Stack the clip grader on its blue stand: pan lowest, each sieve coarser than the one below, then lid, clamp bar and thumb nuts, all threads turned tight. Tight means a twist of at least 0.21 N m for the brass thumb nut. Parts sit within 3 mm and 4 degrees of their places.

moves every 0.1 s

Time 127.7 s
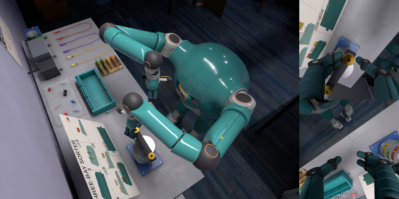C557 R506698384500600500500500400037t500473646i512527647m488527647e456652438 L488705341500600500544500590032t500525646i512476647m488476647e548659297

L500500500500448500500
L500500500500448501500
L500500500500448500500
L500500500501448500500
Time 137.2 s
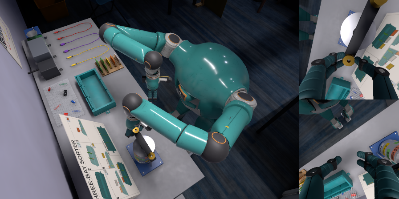C557 R506698384500600500500500400037t500473646i512527647m488527647e456652438 L488705341500600500430500429022t500520645i512483646m488481646e551647300

L500500501499556500500t500487496i500508498m500508498e496507499
L500500501499557500500
L500500502500557500500i500507498
L501500502500557499500
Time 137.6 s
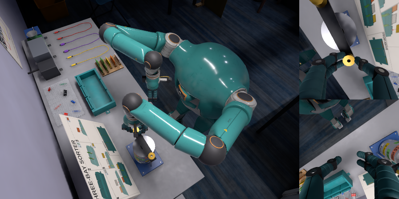C557 R506698384500600500500500400037t500473646i512527647m488527647e456652438 L487705341500600500400500504021t500520645i512483646m488482646e550651299

L501500502500557499500
L501500502500556500500
L502500501500556500500e499506498
L502500501499557500500
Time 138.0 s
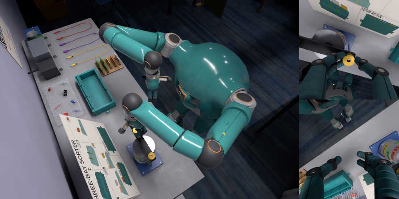C557 R506698384500600500500500400037t500473646i512527647m488527647e456652438 L487705341500600500435500576021t500520645i512483646m488482646e549655298

L502500501499557500500
L502500501500556499500
L502500500500557499500
L502500500499557499500
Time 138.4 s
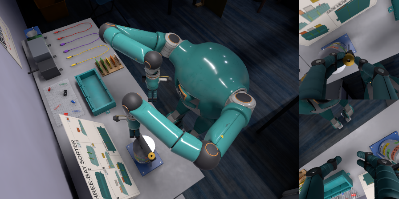C557 R506698384500600500500500400037t500473646i512527647m488527647e456652438 L488705341500600500512500599021t500520645i512483646m488482646e548659298

L502500500499557500500e499505499
L502500500500556500500
L502499499500556499500
L501499499499556499500i500509496
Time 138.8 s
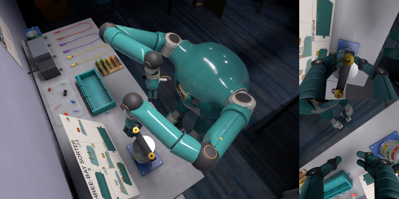C557 R506698384500600500500500400037t500473646i512527647m488527647e456652438 L488705341500600500582500558021t500519645i512482646m488481646e547661297

L501500499499556500500
L501499498500556500500
L500499498500556500500e498505500
L499499499500553500500t500492497i500507498m500507498
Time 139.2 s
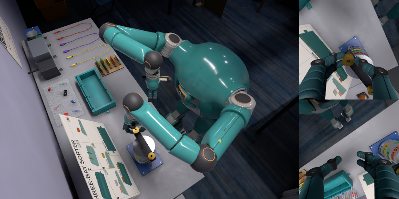C557 R506698384500600500500500400037t500473646i512527647m488527647e456652438 L488705341500600500598500479021t500519645i512482646m488481646e547665297

L499499499499535500500t500497499i500502499m500502499
L499499499499516500500t500501500i500499500m500499500
Lt500502500i500498500m500498500
Lt500503500i500497500m500497500
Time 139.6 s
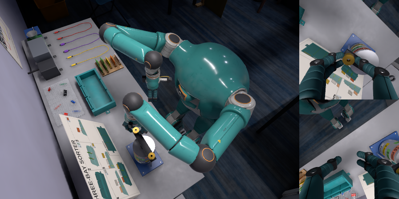C557 R506698384500600500500500400037t500473646i512527647m488527647e456652438 L488705341500600500590500457025t500522646i512480646m488479646e546665297

L500500500i500497500m500496500
Lt500502500m500498500
Lt500502500m500499500
Li500499500
L500500500500488500500i500499500
L500500501501465500500
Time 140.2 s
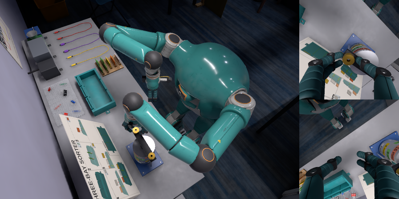C557 R506698384500600500500500400037t500473646i512527647m488527647e456652438 L488705341500600500593500464031t500525646i512477646m488477647e546665297

L500500501501449500500m500499500e501492501
L500500500500444500500i500499500
L500500500500444500500
L500500500500444501500
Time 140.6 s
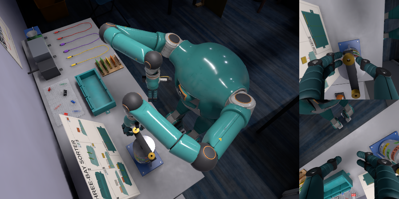C557 R506698384500600500500500400037t500473646i512527647m488527647e456652438 L488705341500600500592500540032t500525646i512476646m488476647e547662297

L500500500500444501500
L500500500500444500500e504491500
L500501500501444500500
L500500500500443501500
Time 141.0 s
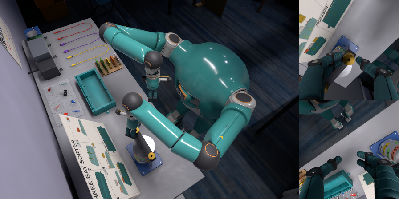C557 R506698384500600500500500400037t500473646i512527647m488527647e456652438 L488705341500600500532500595032t500525646i512476646m488476647e548659297

L500501500500443500500
L499499500500444500500e502491502
L499500500500444501500
L500500500500444501500
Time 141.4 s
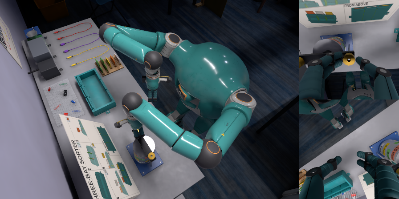C557 R506698384500600500500500400037t500473646i512527647m488527647e456652438 L488705341500600500451500587032t500525646i512476646m488476647e548656298

L500500500501443500500
L500500499501443500500e503490502
L500500500500444500500
L500499500500444500500
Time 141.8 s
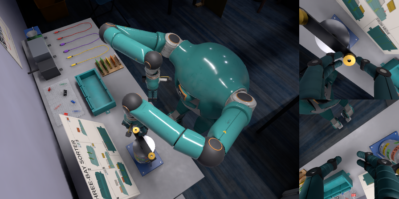C557 R506698384500600500500500400037t500473646i512527647m488527647e456652438 L488705341500600500403500523032t500525646i512476646m488476647e550652299

L500500500500444501500
L500500499500444501500e504488503
L500500500500444500500
L501499500500443500500
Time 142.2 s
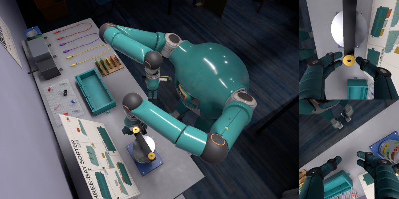C557 R506698384500600500500500400037t500473646i512527647m488527647e456652438 L488705341500600500418500443032t500525646i512476646m488476647e551648300

L501500500500443500500t500498500i500501500m500501500
L500500499501444500500t500494498i500504499m500504499
L500500500501456501500t500498500i500501500m500502500
L500500500500478500500t500494498i500504499m500505499
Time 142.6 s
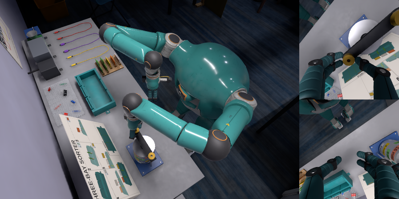C557 R506698384500600500500500400037t500473646i512527647m488527647e456652438 L488705341500600500480500402027t500522645i512478646m488478646e552645301

Lt500490497i500507498m500507498
Lt500501501i500500501m500500501
Li500499502m500499501
Lt500497499i500501500m500502499
Lt500491497i500506498m500507498
Lt500487495i500509497m500509497
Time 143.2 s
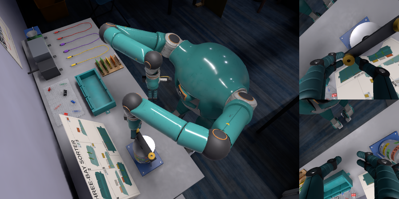C557 R506698384500600500500500400037t500473646i512527647m488527647e456652438 L488705341500600500485500401024t500521645i512481646m488480646e552644301

L500500500500512500500i500507498e501499500
L500500501500534500500t500488496i500507498m500509497
L500500501500550500500
L500500501500556500500
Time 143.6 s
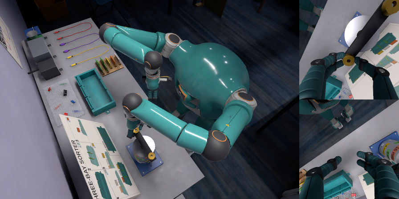C557 R506698384500600500500500400037t500473646i512527647m488527647e456652438 L488706341500600500446500416022t500520645i512483646m488481646e551646301

L500500501500556500500
L500500502500556500500
L500500502499556499500e498507498
L501500502499556499500
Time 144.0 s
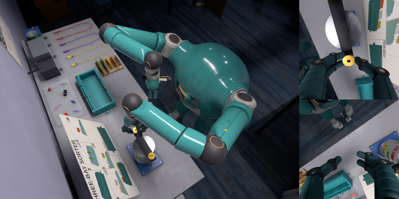C557 R506698384500600500500500400037t500473646i512527647m488527647e456652438 L487706341500600500402500483022t500520645i512483646m488481646e550651299

L501500502500557500500
L501500501500557500500
L502500501500556499500
L502500502499556499500
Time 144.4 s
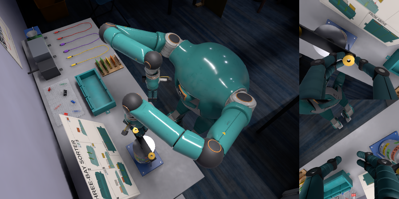C557 R506698384500600500500500400037t500473646i512527647m488527647e456652438 L487706341500600500421500561022t500520645i512482646m488481646e549655298

L502500501499556499500e497506500
L502500501500557499500
L502500500500557499500
L502500500500556500500
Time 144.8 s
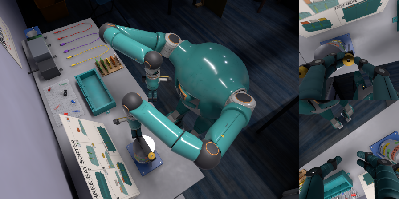C557 R506698384500600500500500400037t500473646i512527647m488527647e456652438 L487706341500600500492500600022t500520645i512482646m488481646e548658298

L502500500500556500500
L502500500499556499500e498505500
L501500499499557499500
L501500499500556499500
